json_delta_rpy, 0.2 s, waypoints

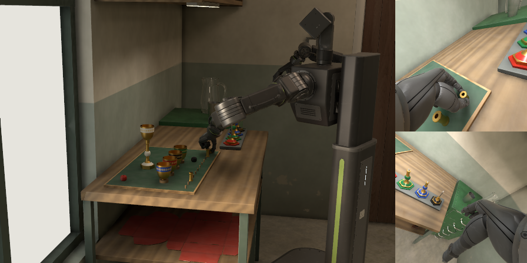R 441 -339 1030, 0 0 -100, 97 26 0, 81, tips 13 -10 103, 18 89 104, 3 90 105, -11 90 102, -24 88 86. L 453 237 786, 2 -34 -94, -100 -6 0, 3, tips 13 -28 104, 13 -50 105, 6 -37 55, -8 -34 49, -18 -33 45. Base. Camera -925 1950 1394, 63 -74 -23, -76 -65 1

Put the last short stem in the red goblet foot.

{"right": {"position": {"x": -0.1, "y": 0.0, "z": 0.1}, "thumb": {"thumb_x": -0.1, "thumb_y": 0.1, "thumb_z": 0.0}}, "left": {"position": {"x": 1.6, "y": -7.2, "z": 24.4}, "rotation": {"roll": 0.0, "pitch": 0.1, "yaw": -1.0}, "grip": 0.00, "thumb": {"thumb_x": 1.1, "thumb_y": -10.9, "thumb_z": -3.2}, "index": {"index_x": 2.0, "index_y": 10.0, "index_z": -3.6}, "middle": {"middle_x": 0.0, "middle_y": 0.0, "middle_z": -1.5}, "ring": {"ring_x": 0.0, "ring_y": -1.0, "ring_z": -1.3}, "little": {"little_x": 0.1, "little_y": -1.0, "little_z": -1.3}}, "base": {"forward": 0.0, "left": -0.2, "turn_left": 0.0}}
